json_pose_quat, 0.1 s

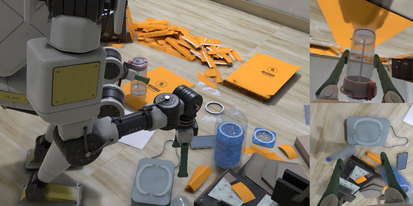R 459 -125 206, -1 0 -100, 0 100 0, 124. L 361 512 110, 51 60 -61, -77 64 0, 80. Camera 251 -1063 1177, 10 79 -61, 99 -9 3
{"right": {"position": [0.459, -0.125, 0.206], "rotation": [0.003, 0.000, -1.000, -0.001], "gripper": 0.124}, "left": {"position": [0.361, 0.512, 0.110], "rotation": [0.398, -0.381, 0.814, 0.185], "gripper": 0.080}}

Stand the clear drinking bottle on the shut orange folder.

{"right": {"position": [0.460, -0.125, 0.206]}, "left": {"position": [0.362, 0.512, 0.098], "rotation": [0.397, -0.382, 0.814, 0.185], "gripper": 0.071}}
